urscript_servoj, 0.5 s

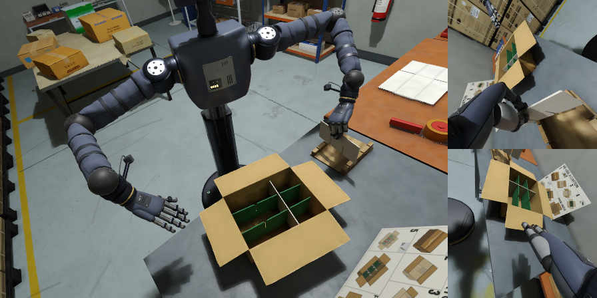R joints 59 74 -60 96 99 -72 -46, 480 -391 221, -10 -19 -98, 45 87 -21, 30, tips 56 104 75, 26 143 97, 5 153 102, -17 145 98, -40 123 85. L joints 62 95 -87 116 111 -33 -76, 408 377 168, 29 10 -95, -31 95 1, 0, tips 14 -37 124, 24 -48 125, 7 -53 124, -10 -41 62, -21 -39 57. Torso joints 801. Base. Camera 925 -214 862, -69 14 -71, 34 93 -15
servoj([1.0224, 1.2928, -1.0482, 1.6756, 1.7316, -1.2634, -0.7945]) # right
rq_move(176) # right
set_thumb([0.056, 0.104, 0.075]) # right
set_index([0.026, 0.143, 0.097]) # right
set_middle([0.005, 0.153, 0.102]) # right
set_ring([-0.017, 0.145, 0.098]) # right
set_little([-0.040, 0.123, 0.085]) # right
servoj([1.0811, 1.6499, -1.5206, 2.0255, 1.9404, -0.5828, -1.3200]) # left
rq_move(255) # left
set_thumb([0.014, -0.037, 0.124]) # left
set_index([0.024, -0.048, 0.125]) # left
set_middle([0.007, -0.053, 0.124]) # left
set_ring([-0.010, -0.041, 0.062]) # left
set_little([-0.021, -0.039, 0.057]) # left
set_torso([0.801])
set_base([0.000, 0.000, 0.0000])

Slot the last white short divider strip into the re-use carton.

set_thumb([0.055, 0.104, 0.075]) # right
set_middle([0.005, 0.153, 0.101]) # right
servoj([1.1552, 1.5513, -1.3402, 2.1635, 1.7046, -0.7455, -0.8660]) # left
set_thumb([0.017, -0.055, 0.118]) # left
set_index([0.022, -0.041, 0.122]) # left
set_middle([0.005, -0.046, 0.121]) # left
set_ring([-0.010, -0.041, 0.058]) # left
set_little([-0.021, -0.040, 0.053]) # left
set_base([0.000, 0.000, -0.0003])
